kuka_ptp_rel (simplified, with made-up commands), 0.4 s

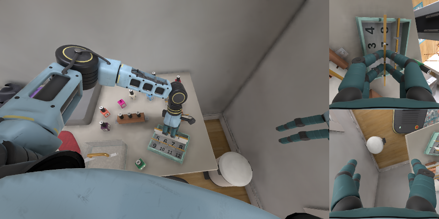R joints 135 95 -116 134 -80 106 131, 321 -365 296, 0 0 -100, 0 100 0, 112, tips 19 -66 131, 19 66 131, -19 66 131, -19 -66 131. L joints 84 20 -113 96 102 -71 61, 339 21 71, -35 1 -94, -92 17 34, 0, tips 19 8 129, 19 -5 130, -19 -5 130, -19 8 130. Torso joints 774. Base. Camera 120 -13 641, 51 14 -85, 23 -97 -2

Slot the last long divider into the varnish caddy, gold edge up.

R: PTP_REL {A1 0.01, A2 -0.06, A3 0.01, A4 0.04, A5 0.04, A6 -0.01, A7 0.08}
L: PTP_REL {A1 -0.68, A2 -2.65, A3 -1.10, A4 -2.07, A5 -1.07, A6 -0.73, A7 1.73}
L: GRIP(0.2)
